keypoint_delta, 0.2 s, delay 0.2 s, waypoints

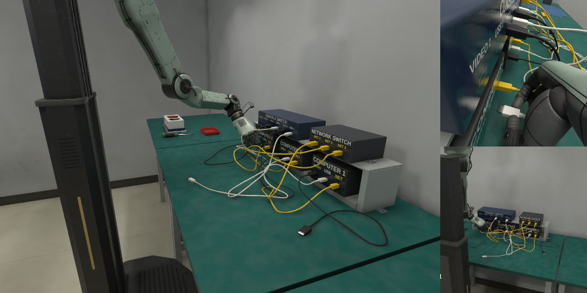R 175 371 1158, 40 91 7, 16 1 -99, 3, tips 22 40 129, 24 70 131, 8 54 75, -14 52 67. Base. Camera 1211, -1 30 95, 100 2 0

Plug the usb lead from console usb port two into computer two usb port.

R505501502503498495501498504t501508497i501492496m500500500r500500500 B501500500
